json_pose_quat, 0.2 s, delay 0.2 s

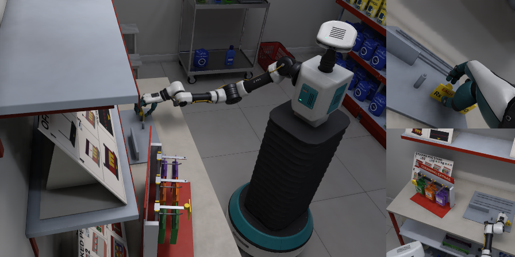R 635 -582 59, 44 -20 -88, 80 -36 48, 37, tips 15 20 125, 24 72 125, 7 73 125, -10 40 66, -22 39 59. Base. Camera 1459 649 1226, -54 -54 -65, -76 64 10
{"arm": {"position": [0.635, -0.582, 0.059], "rotation": [0.208, 0.812, 0.528, 0.135], "gripper": 0.037, "thumb": [0.015, 0.020, 0.125], "index": [0.024, 0.072, 0.125], "middle": [0.007, 0.073, 0.125], "ring": [-0.010, 0.040, 0.066], "little": [-0.022, 0.039, 0.059]}, "base": [0.000, 0.000, 0.000]}

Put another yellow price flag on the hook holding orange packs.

{"arm": {"position": [0.635, -0.582, 0.054], "gripper": 0.030, "thumb": [0.015, 0.026, 0.125], "index": [0.024, 0.067, 0.125], "middle": [0.007, 0.068, 0.125], "little": [-0.021, 0.039, 0.059]}, "base": [0.000, 0.000, -0.001]}
